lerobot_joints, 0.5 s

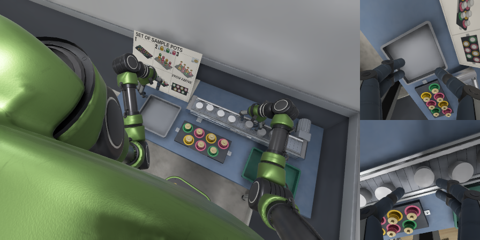R joints -10 19 76 39 -84 104, 586 -65 111, 1 1 -100, -9 -100 -1, 55, tips 0 -37 145, 12 36 146, -12 35 146. L joints 41 1 115 36 -96 125, 426 431 202, 0 0 -100, 91 -42 0, 53, tips 0 35 145, 12 -34 147, -12 -35 146. Torso joints 824. Base. Camera 86 34 928, 35 23 -91, 55 -84 0
{"right_j1.pos": -9.5, "right_j2.pos": 19.1, "right_j3.pos": 75.6, "right_j4.pos": 39.1, "right_j5.pos": -83.9, "right_j6.pos": 103.9, "right_grip.pos": 44, "right_thumb_x.pos": 0.0, "right_thumb_y.pos": -36.5, "right_thumb_z.pos": 145.3, "right_index_x.pos": 11.5, "right_index_y.pos": 35.6, "right_index_z.pos": 146.3, "right_middle_x.pos": -11.5, "right_middle_y.pos": 35.3, "right_middle_z.pos": 146.4, "left_j1.pos": 40.6, "left_j2.pos": 1.0, "left_j3.pos": 114.8, "left_j4.pos": 36.1, "left_j5.pos": -95.6, "left_j6.pos": 124.7, "left_grip.pos": 42, "left_thumb_x.pos": 0.0, "left_thumb_y.pos": 35.5, "left_thumb_z.pos": 145.1, "left_index_x.pos": 11.5, "left_index_y.pos": -34.5, "left_index_z.pos": 146.5, "left_middle_x.pos": -11.5, "left_middle_y.pos": -34.6, "left_middle_z.pos": 146.3, "t1.pos": 824.0, "forward.pos": 0.0, "left.pos": 0.0, "turn_left.pos": 0.0}

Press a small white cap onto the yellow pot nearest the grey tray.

{"right_j1.pos": -8.0, "right_j2.pos": 21.4, "right_j3.pos": 72.5, "right_j4.pos": 39.4, "right_j5.pos": -84.4, "right_j6.pos": 102.2, "right_grip.pos": 44, "right_thumb_x.pos": 0.0, "right_thumb_y.pos": -36.7, "right_thumb_z.pos": 144.8, "right_index_x.pos": 11.5, "right_index_y.pos": 35.8, "right_index_z.pos": 146.3, "right_middle_x.pos": -11.5, "right_middle_y.pos": 35.5, "right_middle_z.pos": 146.4, "left_j1.pos": 40.6, "left_j2.pos": 1.0, "left_j3.pos": 114.8, "left_j4.pos": 36.1, "left_j5.pos": -95.6, "left_j6.pos": 124.7, "left_grip.pos": 42, "left_thumb_x.pos": 0.0, "left_thumb_y.pos": 35.7, "left_thumb_z.pos": 145.1, "left_index_x.pos": 11.5, "left_index_y.pos": -35.3, "left_index_z.pos": 146.6, "left_middle_x.pos": -11.5, "left_middle_y.pos": -35.7, "left_middle_z.pos": 146.3, "t1.pos": 824.0, "forward.pos": 0.0, "left.pos": 0.2, "turn_left.pos": 0.0}
